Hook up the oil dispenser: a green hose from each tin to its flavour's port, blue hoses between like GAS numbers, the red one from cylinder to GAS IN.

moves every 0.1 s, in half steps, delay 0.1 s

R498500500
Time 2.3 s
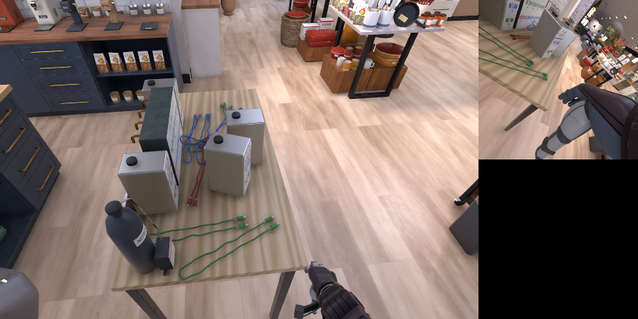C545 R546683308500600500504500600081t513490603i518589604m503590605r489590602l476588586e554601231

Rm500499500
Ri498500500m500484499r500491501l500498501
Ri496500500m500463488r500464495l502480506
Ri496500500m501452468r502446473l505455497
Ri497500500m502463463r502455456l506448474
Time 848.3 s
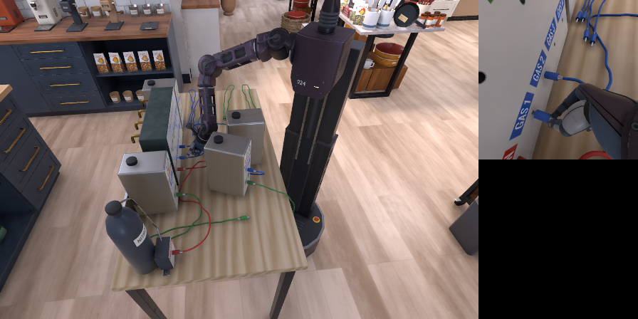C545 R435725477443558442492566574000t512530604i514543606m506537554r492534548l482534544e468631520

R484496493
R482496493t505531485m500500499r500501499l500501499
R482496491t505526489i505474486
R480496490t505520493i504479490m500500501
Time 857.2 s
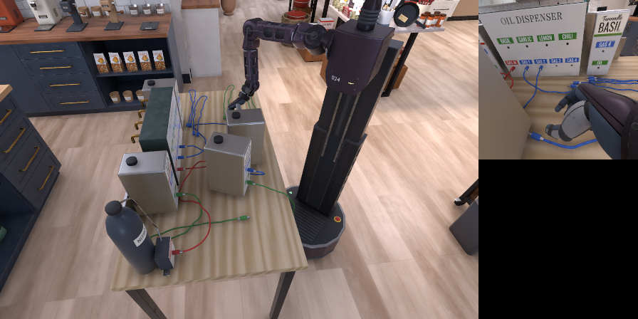C545 R493708528502574433402516514015t513520605i513559605m506537562r492534556l482532550e517609565

R505536485502492508500
R506548480502490510500
R506556478502488512500
R506560477503488514500
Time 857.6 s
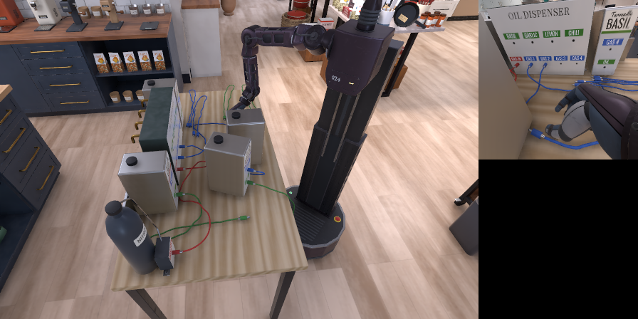C545 R493715525502574433401511509015t513520605i513559605m506537562r492534556l482532550e515616560

R508560478501488514500
R508552480500488512500
R507544484502490510500
R504532487502492508500
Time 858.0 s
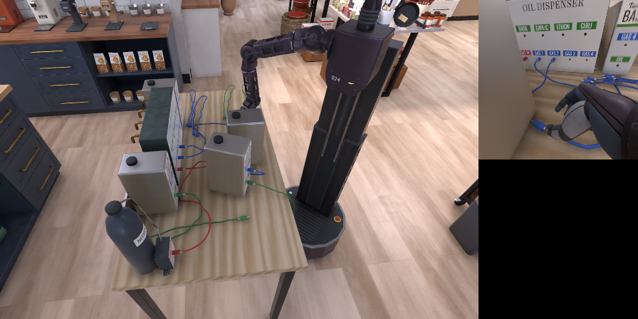C545 R495727521502575434400502500015t513520605i513559605m506537562r492534556l482532550e515630553

R502522491501496506500
R501510496501498504500
R502504498
hold
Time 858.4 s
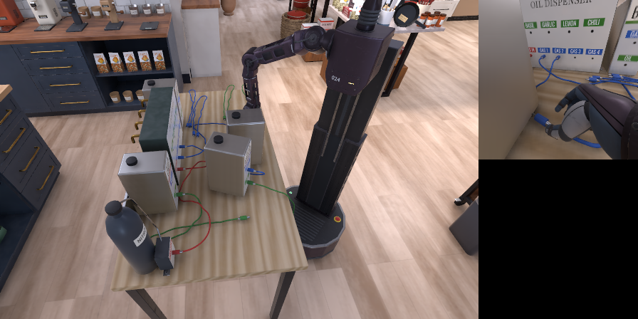C545 R495732520501575434400498496015t513520605i513559605m506537562r492534556l482532550e516636550

hold
hold
R500504488500502500500
R497510474500504500500
R495518464500504500500
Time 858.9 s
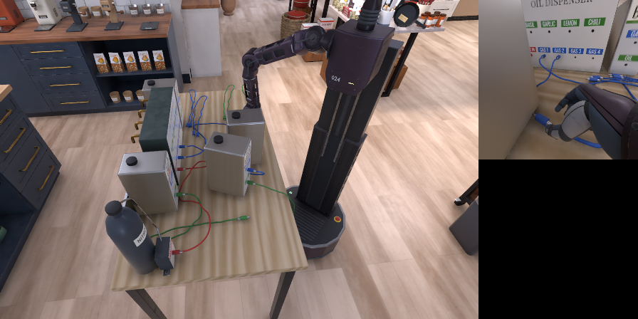C545 R495733518501575434400498496015t513520605i513559605m506537562r492534556l482532550e516637549

R495524462502504502500
R499528474502504502500
R501526485
R501520496
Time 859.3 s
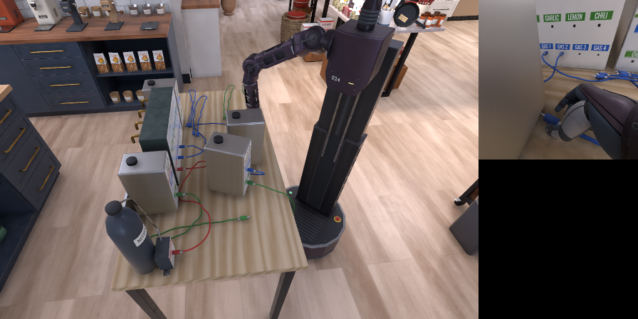C545 R494738512498576435400497499015t513520605i513559605m506537562r492534556l482532550e517641545

R502514498
R502510500
hold
Rt496504500i499497500
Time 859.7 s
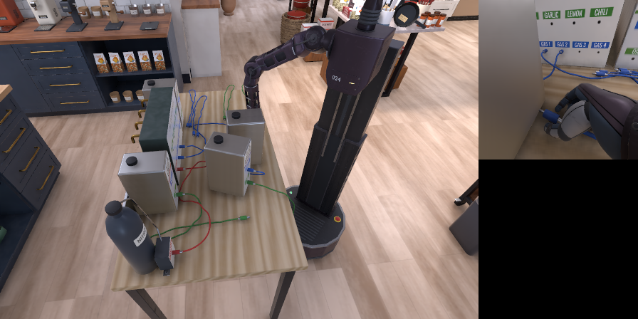C545 R494740513498575434400497499015t516521604i513559605m506537562r492534556l482532550e518644544

hold
R501506496
Rt497505500i500496500
Rt497506500
Ri500495500
Rt496506499
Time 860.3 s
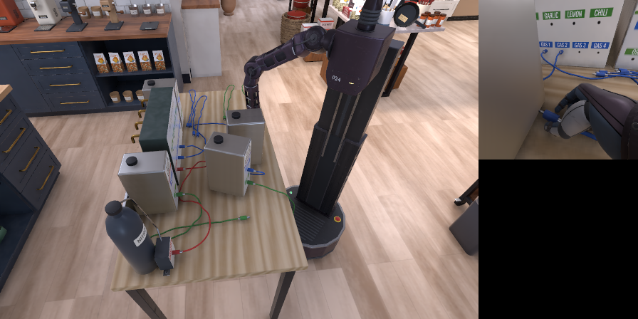C545 R494740513498575434400496499012t516523605i513558605m506537562r492534556l482532550e518644544

Rt496507499i500494500
Rt496507499
Ri500493500
Rt497500499i500492499
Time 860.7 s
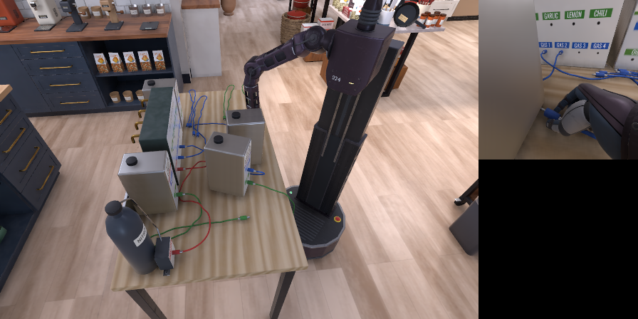C545 R493740513497575434400496500005t515528605i513556606m506537562r492534556l482532550e518644544

Rt498506498i501490497r500500499
Rt500518493i503479492m500500498r500500497l501501498
Rt502529486i505471485m500500497
R506506497t502530485i505470485
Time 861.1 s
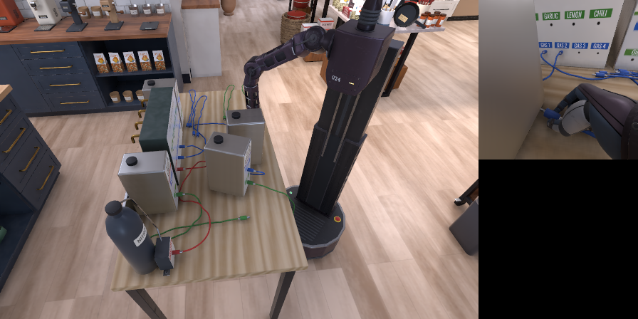C545 R493740513497575434400496500003t515529604i514553606m506537562r492534555l482533550e518644544

R504502501m500500497r499500498l500500498
R505496507m500500497r499500498
R507488513r500500498l500500498
R505474515
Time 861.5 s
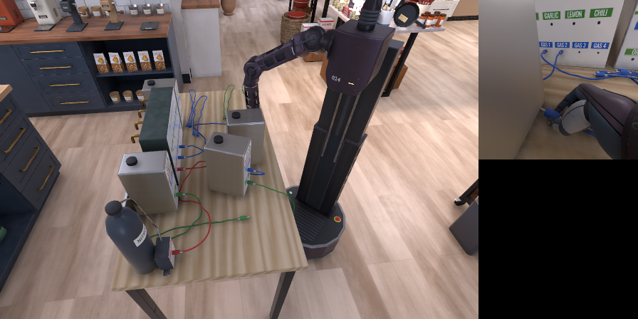C545 R494740513498576435400497499001t515531604i513552605m506537558r492534552l482533547e518644544

R505456515t500522490i504477490m500500497r500500498l501501498e483460519
R505450513t499513495i502486495r500500498
R504454509t500516494i503483494r500500498l500500498
R503468506t501519492i503480492m500500498r500501498l500500498
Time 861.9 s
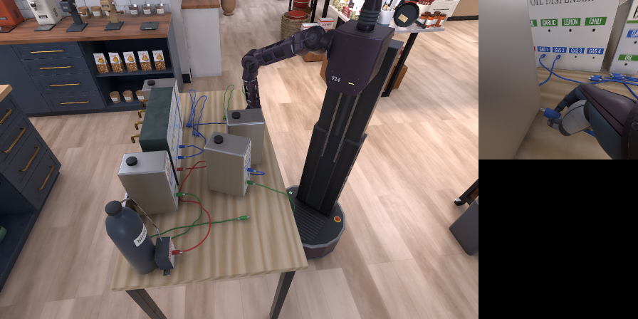C545 R494733516498576435400497499002t515530604i514553606m506537555r492534550l482534545e515637548

Rt502523490i504477490m500501498
R500496498t502521491i502478491l500501499
Rt502513495i497485494r500501499
Rt501513496
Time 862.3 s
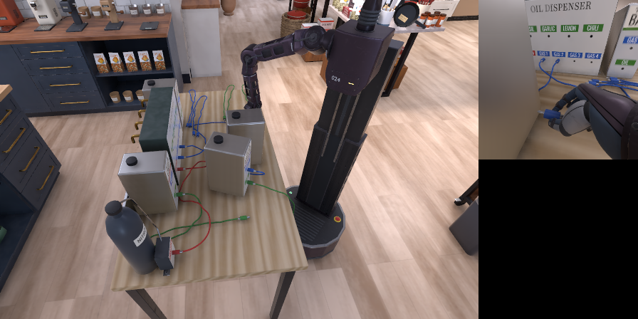C545 R495729517498576435400497499002t513531604i514553606m506538553r492535548l482534543e515633551

hold
Rt500514495r499501499
hold
hold
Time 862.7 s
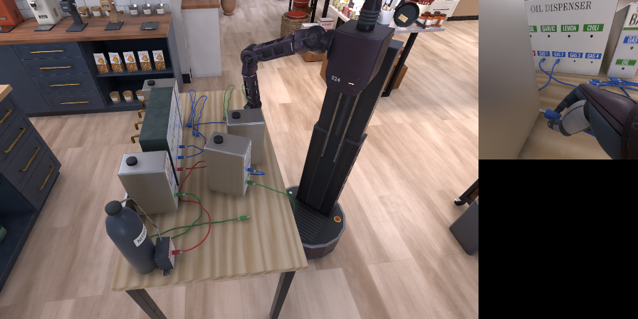C545 R495729517498576435400497499003t513529605i513552605m506538552r492536547l482535543e515633550

hold
hold
R496494501500500498500
R490486502499502496500
R482478503501502494500
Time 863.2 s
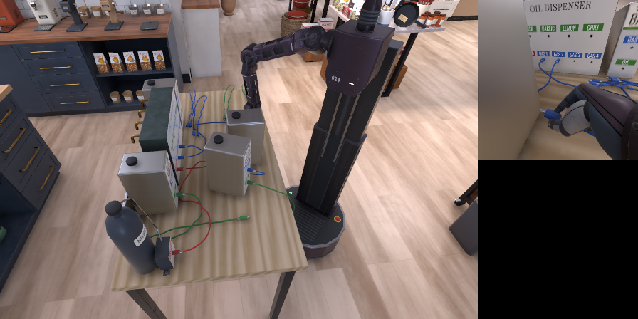C545 R494728517499576435400498499003t513529604i513552605m506538552r491536547l482535543e514632551

R474470505502502489500
R467462506501504485500
R457452510501506484500t502516494i503484494
R449442510501506482500
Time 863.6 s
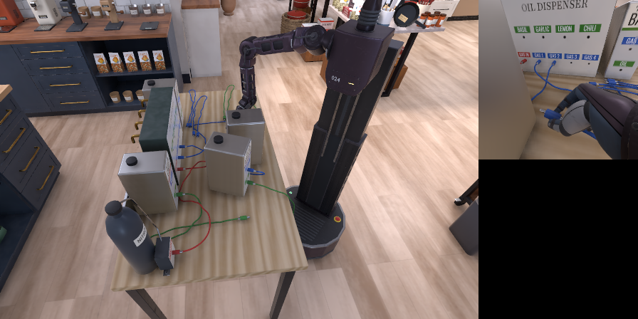C545 R488722519503576435400506502003t513529604i513552605m506538552r491536547l482535543e513625554

R443434511501506482500t502519493i503481493
R440430507501508482500t502522491i504478491
R438426506503512481500t503525489i505476489
R437424500504514481500t503527487i506473487
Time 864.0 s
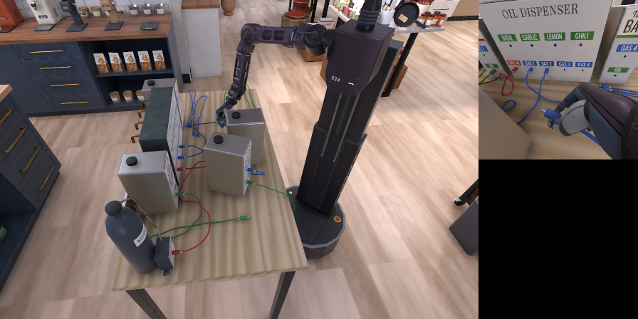C545 R476709521510575435402519507003t514530604i513552605m506538552r491536547l482535543e515612561

R442426497503516483500t503529485i506471485
R458444494502512489500
R474462493503508495500
R484476493504506497500
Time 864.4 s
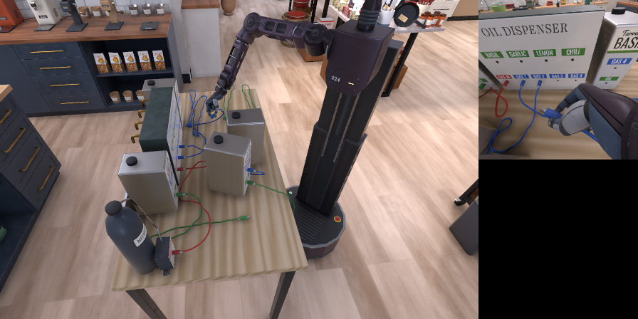C545 R465696521511576436406529517002t514531604i513552605m506538552r491536547l482535543e518604566

R486476492502506498500t502521491i505477490
R488476492502506498500t501513496i503485495
R488474492502508498500
R486472490503508495500
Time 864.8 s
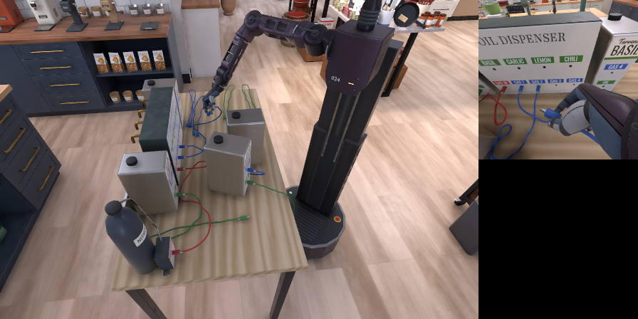C545 R462691521511576436407531521003t514530605i513552605m506538552r491536547l482535543e519603567

R481468487503510495500t501515495
R479466486504510497500
R479466488504510497500
R477462488503510495500
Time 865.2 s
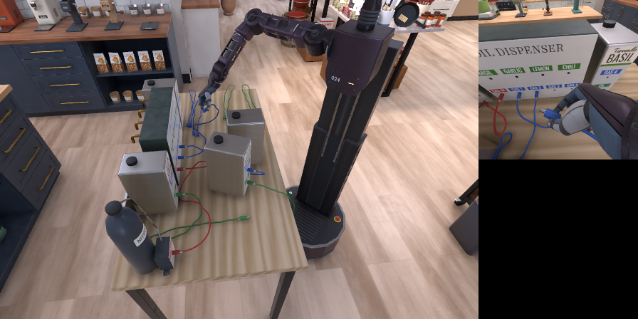C545 R457685519509577437410533528003t513530605i514552606m506538552r491536547l482535543e519601567

R471454487503514493500e452408418
R468452484503514493500e444388397
R466454472505514493500t502515494e442394391
R460452449505512493500i501485495e445418394
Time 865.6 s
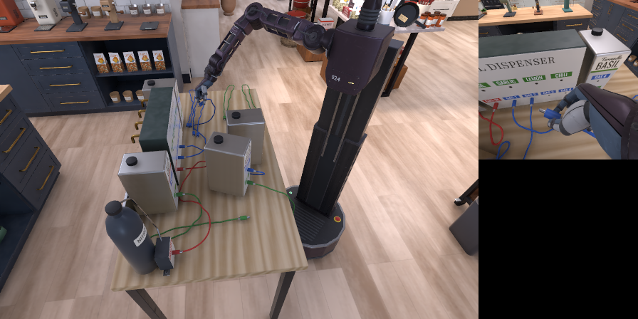C545 R453678523505577437414535536003t513530605i514552606m506538552r491536547l482535543e519595567

R463460434505508493500e451440404
R475478435503504493500t502514495e464468428
Ri502484494
R500496490t502515494i503482493
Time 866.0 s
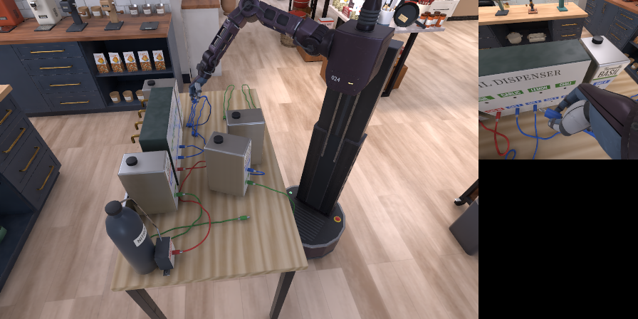C545 R447671516505579439417537541003t513530604i513553606m506538552r491536547l482535543e512584553

R505498503t502513495i503484494
hold
Rt502514495i502485495
hold
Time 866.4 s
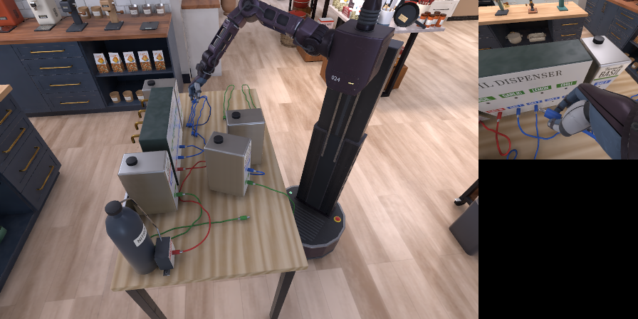C545 R447671516505579438417537541003t514530604i513552605m506538552r491536547l482535543e511583552

hold
R504500499
hold
R504498499
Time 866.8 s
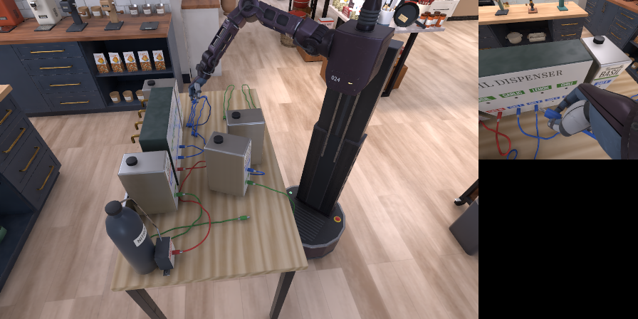C545 R447671516505579438417537541003t514530604i513552605m506538552r491536547l482535543e511583552

hold
hold
hold
hold
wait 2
